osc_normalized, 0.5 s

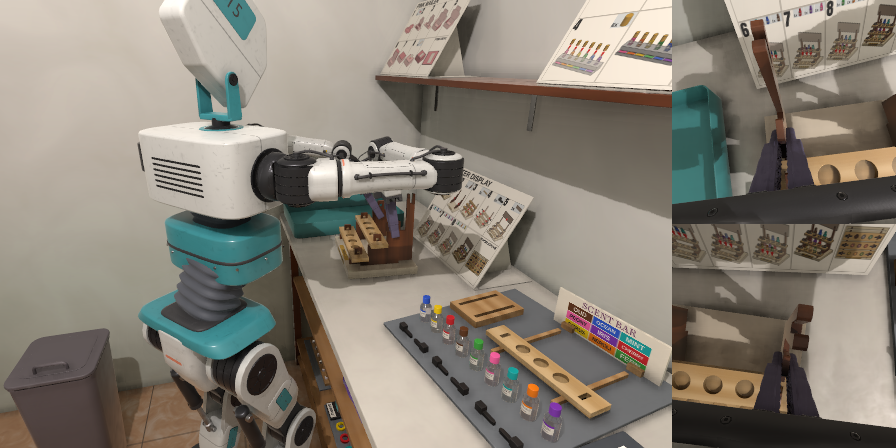R 469 -259 929, 12 -13 -98, -74 -68 0, 8. L 617 -125 917, 34 -37 -87, -73 -68 0, 8. Base. Camera -590 -781 1407, 77 53 -36, 57 -82 -1

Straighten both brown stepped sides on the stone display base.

[0.001, -0.001, -0.074, 0.000, 0.000, 0.000, 1.00, 0.001, 0.000, -0.075, 0.000, 0.000, 0.000, 1.00, 0.000, 0.000, 0.000]
